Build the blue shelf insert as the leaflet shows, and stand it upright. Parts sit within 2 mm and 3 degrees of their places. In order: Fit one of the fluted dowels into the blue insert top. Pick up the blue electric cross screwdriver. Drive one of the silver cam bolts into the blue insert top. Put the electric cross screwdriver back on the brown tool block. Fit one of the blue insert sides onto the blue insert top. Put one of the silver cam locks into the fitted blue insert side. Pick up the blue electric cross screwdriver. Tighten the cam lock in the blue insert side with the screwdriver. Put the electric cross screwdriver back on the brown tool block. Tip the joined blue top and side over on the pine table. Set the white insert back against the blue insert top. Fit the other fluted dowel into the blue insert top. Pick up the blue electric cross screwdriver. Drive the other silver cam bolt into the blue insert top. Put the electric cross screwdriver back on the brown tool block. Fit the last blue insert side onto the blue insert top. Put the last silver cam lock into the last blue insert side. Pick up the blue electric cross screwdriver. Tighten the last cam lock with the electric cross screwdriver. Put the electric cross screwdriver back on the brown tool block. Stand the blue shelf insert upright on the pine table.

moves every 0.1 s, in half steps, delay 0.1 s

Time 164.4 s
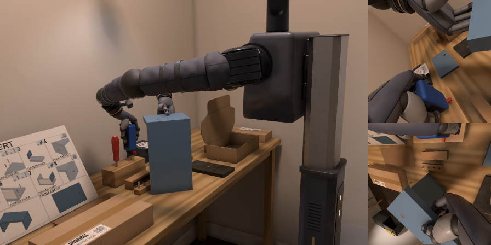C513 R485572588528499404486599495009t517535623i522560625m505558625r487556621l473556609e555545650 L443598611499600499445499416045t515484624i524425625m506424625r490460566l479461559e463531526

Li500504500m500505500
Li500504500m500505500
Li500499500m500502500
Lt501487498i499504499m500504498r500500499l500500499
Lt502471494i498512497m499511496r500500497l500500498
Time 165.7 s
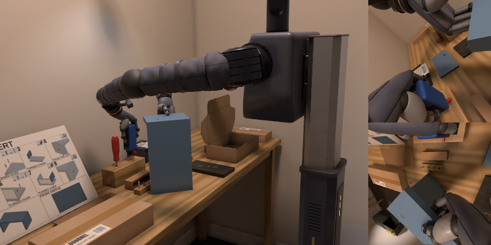C513 R485572588528499404486599495009t517535623i522560625m505558625r487556621l473556609e555545650 L443598611499600499445499416036t515481624i524430625m507430625r490460560l479460554e463531526

L500438500t503469491i498515496m499515495l500499498
L500422500t503465488i498517494m499517493
L501420495t503461486i498519494m499519492r500499498l500499499
L500416484502500499500i498520494l500499499
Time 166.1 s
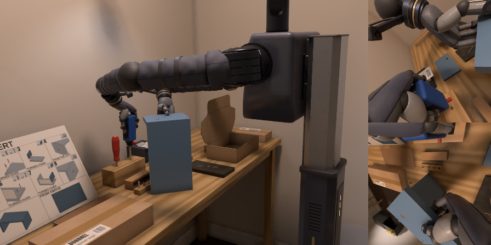C513 R485572588528499404486599495009t517535623i522560625m505558625r487556621l473556609e555545650 L443586611499600499445499416036t515481624i524430625m507430625r490459558l478459552e462525524

L502414464502502496500
L503414433503504494500t504461486r500499499
L505420409505506493500
L506426395507506489500
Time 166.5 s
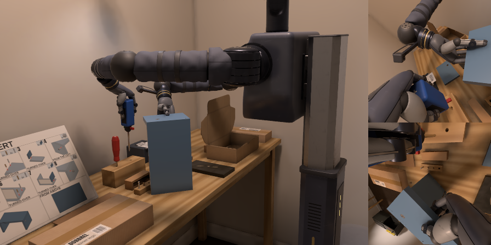C513 R484572588528499404486599495009t517535623i522560625m505558625r487556621l473556609e555545650 L443568601501600501444502417036t514481624i524430625m507430625r490458556l478458551e459516513

L508432391507508489500e501478398
L509434393506508490500e508478403
L512430398505506493500
R502504499 L520422407504504495500
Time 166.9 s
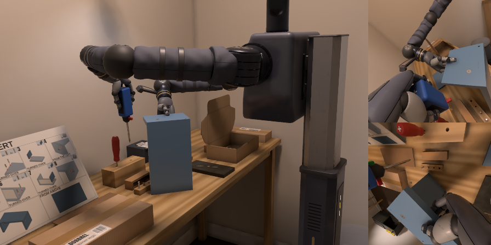C513 R484572588528499404486599495009t517535623i522560625m505558625r487556621l473556609e555546650 L445554578508599506440510421036t514481624i524430625m507430625r490457556l478458551e459511491

L531410426500500500500
L545400462496494509500
L559396498491490517500
L572400525488490516500
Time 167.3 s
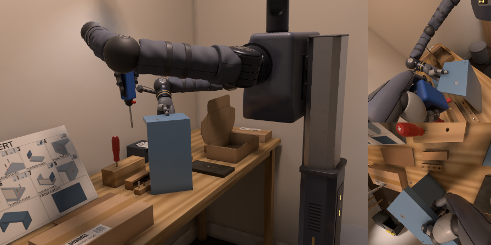C513 R484572588528499404486599495009t517535623i522560625m505558625r487556621l473556609e555546651 L453534565504600506441508419036t514481624i524430625m507430625r490457556l478458551e464506475

R502504499 L583414535489492509500t506461485
L594438531491494501500
L591468521493498495500e505468516
L557514511496500493500e501490506
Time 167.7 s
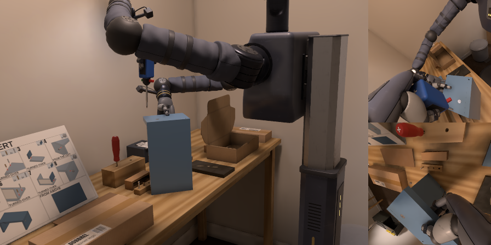C513 R484572588528499404486599495009t517535623i522560625m505558625r487556621l473556609e555546650 L471518571499600499446498416036t516480624i524430625m507430625r490457556l478458551e465495478

L523542503
L503534501
hold
R501502497
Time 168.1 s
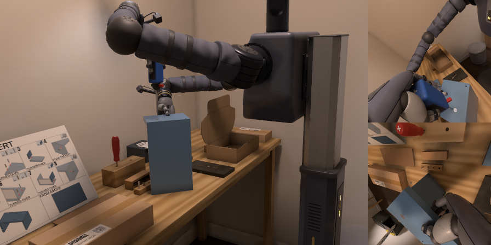C513 R485572588528499404486599495009t517535623i522560625m505558625r487556621l473556609e555546651 L477524572501600498446499416036t516480624i524430625m507430625r490457556l478458551e465495479

hold
hold
L497508502497500499500
L495518503496500498500
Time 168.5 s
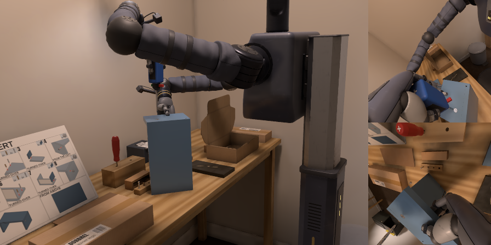C513 R485572588528499404486599495009t517535623i522560625m505558625r487556621l473556609e555546650 L477524572501600497445499416036t516480624i524430625m507430625r490457556l478458551e465495479

L494522506496500498500
L496520505496500498500
L497514502
L499510498t503461486i497520493
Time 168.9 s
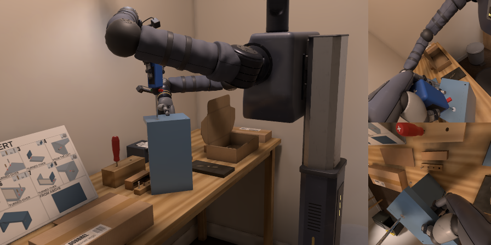C513 R485572588528499404486599495009t517535623i522560625m505558625r487556621l473556609e555546650 L476529573503600494445497416036t516480624i524430625m507430625r490457556l478458551e464496480

L499508498
L500508500
hold
hold
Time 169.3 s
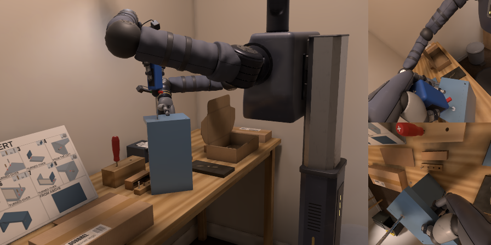C513 R485572588528500404486599495009t517535623i522560625m505558625r487556621l473556609e555545650 L475531573503600495446497416036t515480624i524430625m507430625r490457556l478458551e464497480

hold
hold
hold
hold
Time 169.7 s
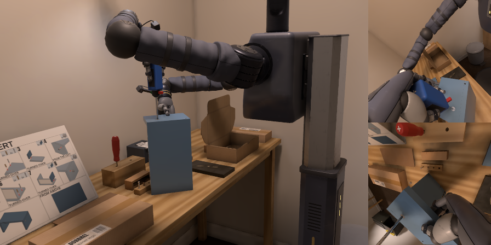C513 R485572588528499404486599495009t517535623i522560625m505558625r487556621l473556609e555546650 L475531573503600494445497416036t515480624i523430625m507430625r490457556l478458551e464497480

hold
L500504500
Ri498483493r502494497 L500506500
L499508498
L499510498
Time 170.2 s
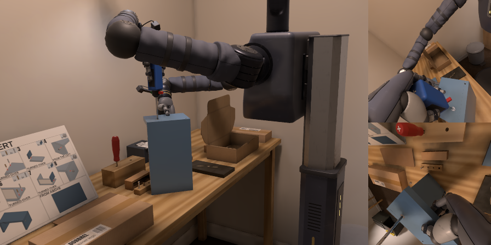C513 R485572588528500404486599495009t517535623i521560625m505558625r488556621l473556609e555545650 L475531573503600495446497416036t515480624i523430625m507430625r490457556l478458551e464497480

Rr500495498
L499510498
hold
hold
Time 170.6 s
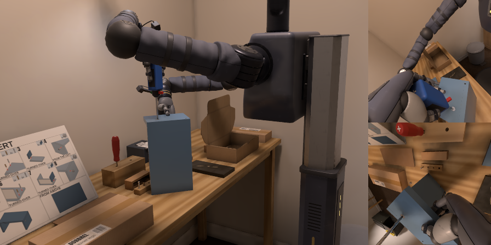C513 R485572588528500404486599495009t517535623i520560625m505558625r488556621l473556609e555546650 L475531573503600495446497416036t516480624i523430625m507430625r490457556l478458551e464497480

hold
Lt500461486m499517494
L499510498
hold
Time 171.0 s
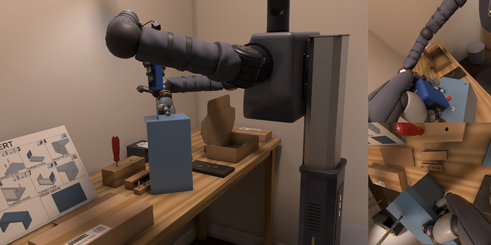C513 R485572588528500404486599495009t517535623i520560625m505558625r488556621l473556609e555546651 L476531573503600495446497416036t519481624i523430625m506431624r490457556l478458551e464497480

L499512498t497461485
L499514498
L498518497
L496520498
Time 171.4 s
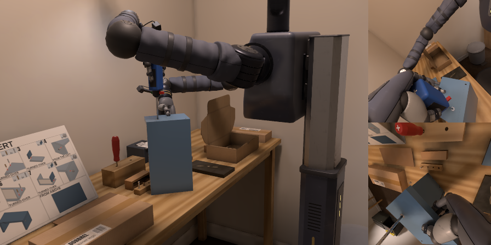C513 R485572588528500404486599495009t516535623i520561625m505559625r488557622l473556609e555546651 L476531574503600495446497416036t519481624i523429625m506431624r490457556l478458551e464497480

L496522498
Rm500485492r501493497 Lt495461486m499516495
hold
Lt505460486i498519495m499518494
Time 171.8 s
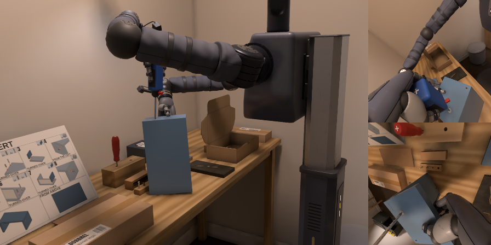C513 R485573588528500404486599496009t517537623i519562625m505559626r488557622l473557609e555546651 L476531574503600496446498416036t512480624i523430624m506430624r490457556l478458551e464497480

hold
hold
Rt504535481i501481493m500483491
hold
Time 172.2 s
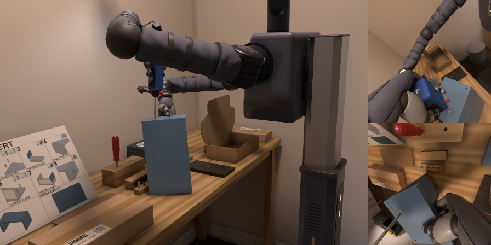C513 R485573588528500404486599496009t517537623i519562625m505560626r488557622l473557609e555546651 L476532574502600496446498416036t515481624i523430625m506430624r490457556l478458551e464497480

hold
hold
hold
hold
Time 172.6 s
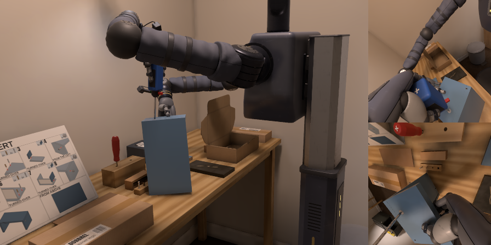C513 R485573588528500404486599496009t518537623i522562625m505560626r488557622l473557609e555546651 L476532574502600496446498416036t516481624i523430625m506430624r490457556l478458551e464497480

hold
hold
hold
hold
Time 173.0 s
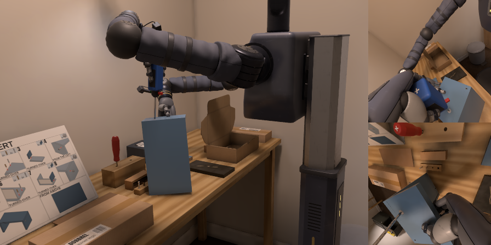C513 R485573588528500404486599496009t518537623i522562625m505560626r488557622l473557609e555546651 L476532574502600496446498416036t516481624i523430625m506430624r490457556l478458551e464497480

hold
L494518497
L494510497
L496500498
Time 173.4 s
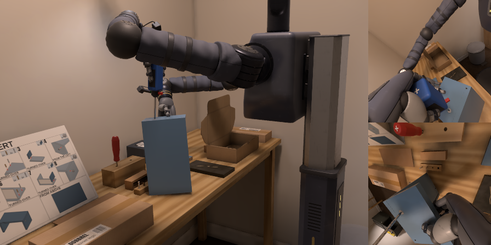C513 R485573588528500404486599496009t518537623i522562625m505560626r488557622l473557609e555546651 L476531574503600496446498416036t516481624i523430625m506430624r490457556l478458551e464497480

Ri498480492m500483490l501498499 L497490499
L500478500
L503472501
Ri500482493m497482490r501494498 L503472501
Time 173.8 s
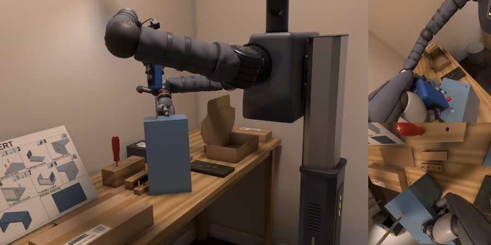C513 R485573587528500404486599496009t518536623i520561625m508559625r489557621l474556609e555546650 L475529573503600495445497416036t517480624i522429625m506430625r490457556l478458551e464497480

L500482500t501461486m500519492
R501500502 L500492500
Rm503487494l501500500
hold
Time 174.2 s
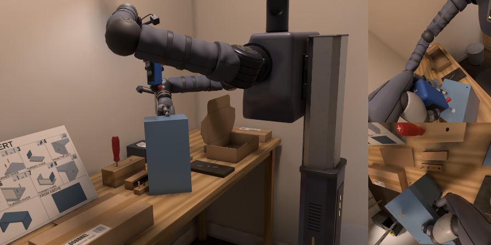C513 R485573587528500404486599496009t517536623i521561625m501558625r489557621l473556609e555546650 L475526573503600494445497416036t515480624i523429625m506430625r490457556l478458551e464495481

hold
Rt503536481m502486492l499500500
hold
L503498501
R501498497 L502498499
L502498499
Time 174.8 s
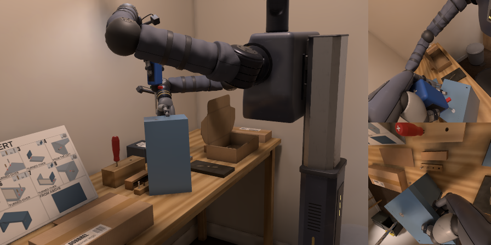C513 R485573588528500404486599496009t517536623i521561625m503559625r489557622l473557609e555546650 L476526573503600494445497416036t515480624i523429625m506430625r490457556l478458551e464495481

hold
R500500500
L489486504502498499500
L465462516505494501500
L438468529508492502500t504461486i499520494
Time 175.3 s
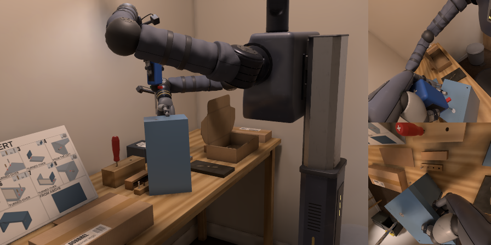C513 R485573587528500404486599496009t517536623i521561625m503559625r489557622l473557609e554546650 L475525574503600495446498416036t515480624i523429625m506430625r490457556l478458551e464495481

L415504540513492502500
L403542545514492501500
L402558546515494498500
L405566544516496495500
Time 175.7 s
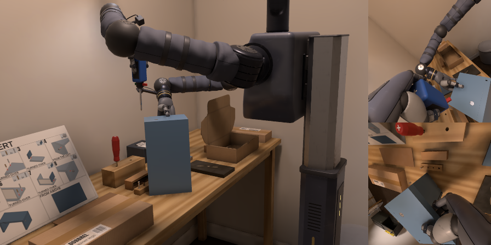C513 R485573587528500404486599496009t517536623i521561625m503559625r489557622l473557609e554546650 L458525582503600504451504413036t515480624i524429625m507430625r490457556l478458551e462497487

L411570542515500494500
Rt502536481i499481492m502485492r500494498l500499500 L419576543514502492500
L425580546512504493500
L448586554502506496500
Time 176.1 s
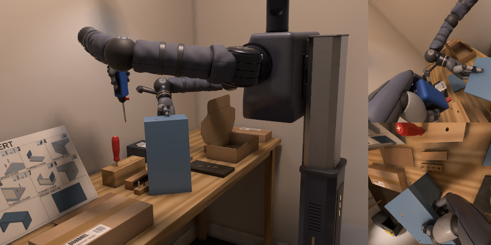C513 R485573587528500404486599496009t517536623i521561625m503559625r489557622l473556609e555546650 L439540592508599514452516414036t515480624i524429625m507430625r490457556l478458551e459508499

L483592563492510502500
L522592566482512506500
L554586561474512511500t505461486m499520491
L559582546477510511500
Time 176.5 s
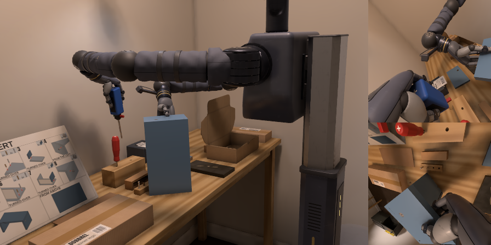C513 R484573587528500404486599496009t517536623i522561625m504559625r489557622l473556609e554546650 L434560604510599509447513416036t515480624i524429625m507430625r490457556l478458551e461517519

L544582528484508509500
L520566511491504505500
L506530503
hold
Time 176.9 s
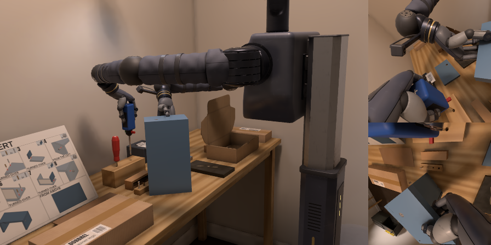C513 R485573587528500404486599496009t517536623i522561625m504559625r489557622l473556609e554546650 L443578611504600495442498419036t517480624i524429625m507430625r490457556l478458551e463521528

hold
hold
L501496502
L499500503
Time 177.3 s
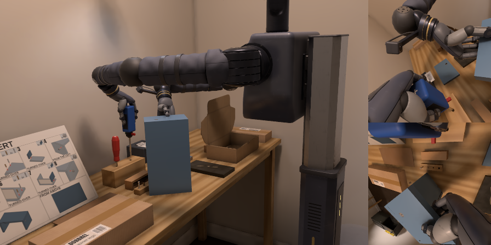C513 R485573587528500404486599496009t517536623i522561625m504559625r489557622l473556609e554546650 L443579611503600495442498419036t517480624i524429625m507430625r490457556l478458551e463522528

L499506503
L499514503
L498518501
L497522499
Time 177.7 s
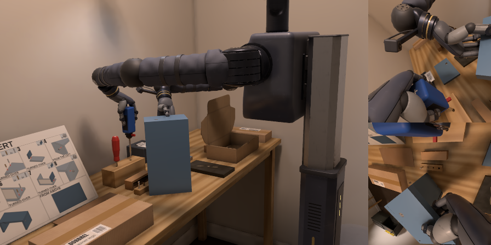C513 R485573587528500404486599496009t517536623i522561625m504559625r489557622l473556609e554546650 L442580612503600495442498419036t517480624i524429625m507430625r490457556l478458551e464523530

L499528498
L502534499
Rt501536481m501484491r500494497l501499500 L502540499
L500542500
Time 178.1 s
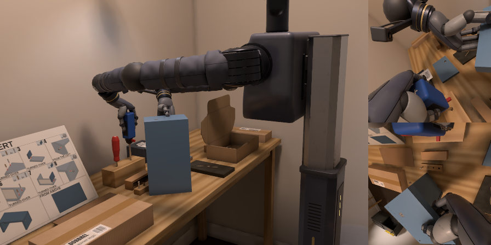C513 R485573587528500404486599496009t517536623i522561625m504559625r489557622l473556609e554546650 L442587612504600495442498419036t517480624i524429625m507430625r490457556l478458551e464526531

L500542500
L500538500
L502528499
L502514499
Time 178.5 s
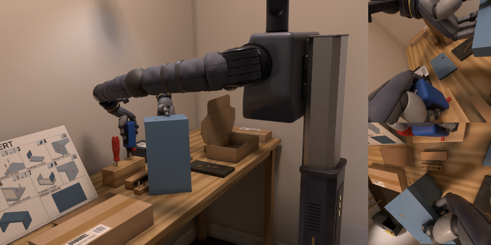C513 R485573587528500404486599496009t517535623i522561625m504559625r488557621l474556609e554546650 L442596612504600495442498419036t517480624i524429625m507430625r490457556l478458551e466532533

L500504500
hold
Rr500495498
hold
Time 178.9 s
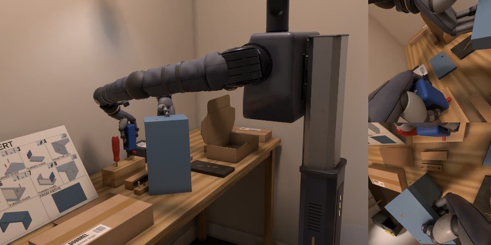C513 R485573587528500404486599496009t517536623i522561625m504559625r488557621l474556609e554546650 L442598612503600495442498419036t517480624i524429625m507430625r490457556l478458551e466533533

L502500499t502479495i498510497m499510496
Lt500499500i500501500m500501500
L502498499t500501500i500498500m500499500
L503496498499500498500t500502500i501497500m500497500
L503486498t500502500i500496500m500496500
